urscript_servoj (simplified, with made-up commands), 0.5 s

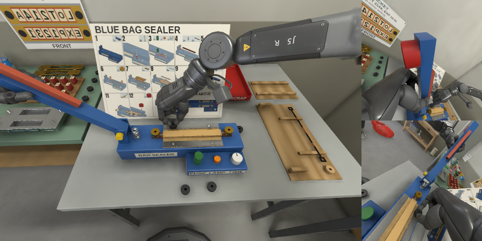R joints 130 27 -121 102 -38 41 133, 452 -5 90, 0 0 -100, -6 100 0, 1, tips 14 36 123, 16 58 124, 7 45 63, -10 43 57, -22 42 51. L joints 97 97 -82 117 163 -36 12, 432 270 243, -3 -99 -17, -100 3 0, 16, tips 15 -25 124, 15 -66 126, 6 -45 62, -10 -43 55, -22 -41 51. Torso joints 169. Base. Head -4 40. Camera 167 -4 443, 63 -6 -77, -7 -100 1
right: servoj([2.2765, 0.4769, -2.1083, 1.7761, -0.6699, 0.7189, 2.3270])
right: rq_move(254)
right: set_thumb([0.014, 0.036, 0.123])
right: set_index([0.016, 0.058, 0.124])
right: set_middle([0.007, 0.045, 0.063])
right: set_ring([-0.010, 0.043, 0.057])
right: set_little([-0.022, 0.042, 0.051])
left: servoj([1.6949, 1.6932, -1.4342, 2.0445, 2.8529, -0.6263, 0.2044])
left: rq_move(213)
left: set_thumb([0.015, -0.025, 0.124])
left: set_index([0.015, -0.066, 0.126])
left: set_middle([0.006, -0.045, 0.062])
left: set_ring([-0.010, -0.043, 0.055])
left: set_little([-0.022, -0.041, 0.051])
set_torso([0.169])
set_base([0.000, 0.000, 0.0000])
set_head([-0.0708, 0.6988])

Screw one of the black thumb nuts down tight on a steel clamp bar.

right: servoj([2.1263, 0.4296, -1.9443, 1.5750, -0.6124, 1.0698, 1.9191])
right: rq_move(207)
right: set_thumb([0.015, 0.024, 0.125])
right: set_index([0.015, 0.070, 0.126])
right: set_middle([0.007, 0.044, 0.071])
right: set_ring([-0.010, 0.040, 0.062])
right: set_little([-0.021, 0.039, 0.058])
left: servoj([1.6951, 1.6946, -1.4325, 2.0451, 2.8527, -0.6284, 0.2062])
left: rq_move(252)
left: set_thumb([0.017, -0.040, 0.121])
left: set_index([0.017, -0.051, 0.122])
left: set_little([-0.021, -0.041, 0.051])
set_base([0.000, 0.000, -0.0002])
